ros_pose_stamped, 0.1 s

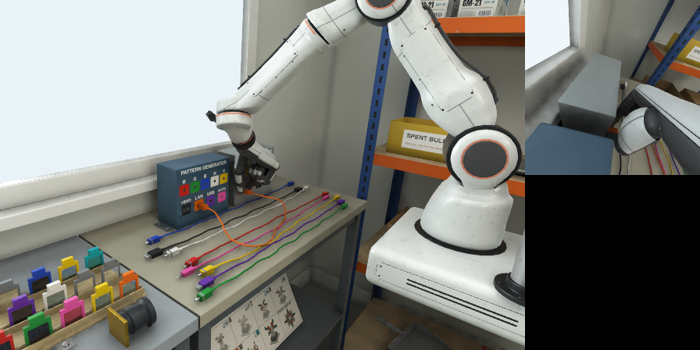R 649 -8 66, 29 -4 -96, -19 -98 -2, 2, tips 20 51 176, 23 85 178, 10 64 89, -15 61 79, -31 59 72. Base. Camera 6 783 427, 56 -77 -30, -79 -61 6
pose: {position: {x: 0.6495, y: -0.0084, z: 0.0658}, orientation: {x: 0.984, y: -0.097, z: 0.148, w: 0.003}}
gripper: {position: 0.0025}
thumb: {thumb_x: 0.0196, thumb_y: 0.0506, thumb_z: 0.1760}
index: {index_x: 0.0225, index_y: 0.0845, index_z: 0.1785}
middle: {middle_x: 0.0095, middle_y: 0.0642, middle_z: 0.0885}
ring: {ring_x: -0.0145, ring_y: 0.0611, ring_z: 0.0791}
little: {little_x: -0.0313, little_y: 0.0594, little_z: 0.0722}
base: {forward: 0.0000, left: 0.0000, turn_left: 0.000}

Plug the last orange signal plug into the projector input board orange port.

pose: {position: {x: 0.6509, y: -0.0081, z: 0.0649}, orientation: {x: 0.984, y: -0.096, z: 0.149, w: 0.003}}
gripper: {position: 0.0042}
thumb: {thumb_x: 0.0196, thumb_y: 0.0487, thumb_z: 0.1760}
index: {index_x: 0.0216, index_y: 0.0854, index_z: 0.1785}
middle: {middle_x: 0.0094, middle_y: 0.0646, middle_z: 0.0884}
ring: {ring_x: -0.0149, ring_y: 0.0607, ring_z: 0.0791}
little: {little_x: -0.0308, little_y: 0.0593, little_z: 0.0724}
